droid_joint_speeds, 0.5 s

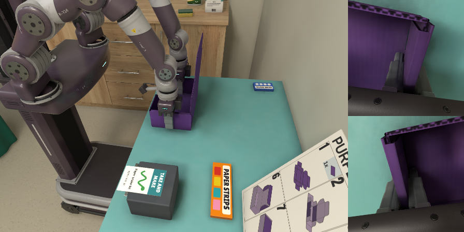R joints -11 39 16 96 -1 29 10, 462 -114 23, 0 -1 -100, -3 100 -1, 14. L joints -12 41 13 100 1 26 13, 456 106 15, 1 -1 -100, -3 100 -1, 13. Torso joints 606. Base. Camera 630 -708 599, -19 73 -66, 98 21 -4

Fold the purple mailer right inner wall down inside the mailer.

[0.00, 0.04, 0.01, -0.02, 0.00, -0.03, 0.00, 0.91, 0.00, 0.00, 0.00, 0.00, 0.00, 0.00, 0.00, 0.91, -0.001, 0.000, 0.000, 0.000]
